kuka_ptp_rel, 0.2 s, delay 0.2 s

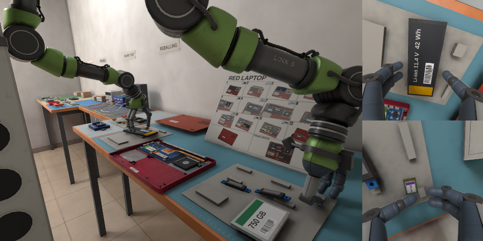R joints 41 14 54 -13 -91 -30, 393 -504 809, 24 -3 -97, 96 -15 24, 19, tips 0 -19 130, 12 18 131, -12 17 130. L joints 2 -20 95 -9 -37 -165, 372 239 843, -2 -1 -100, 98 19 -2, 79, tips 0 49 146, 12 -47 147, -12 -48 147. Torso joints 816. Base. Camera -71 -600 1089, 62 75 -24, 76 -65 -5

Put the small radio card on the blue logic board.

R: PTP_REL {A1 -0.85, A2 -0.14, A3 1.15, A4 -0.71, A5 -2.58, A6 0.66}
R: GRIP(19.2)
L: GRIP(79.6)
